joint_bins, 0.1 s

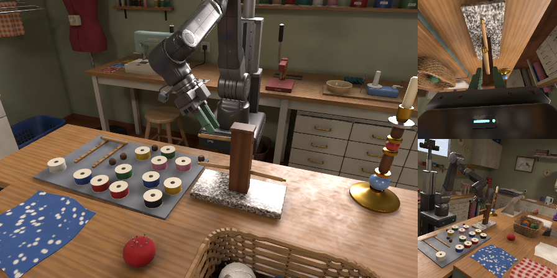R joints 4 27 81 37 76 -102, 529 47 217, 3 59 -81, -100 5 -1, 24. Torso joints 406. Base. Camera 1212 255 570, -84 -27 -48, -31 95 0

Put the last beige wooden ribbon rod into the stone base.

137 127 128 127 133 122 66 128 128 128 128
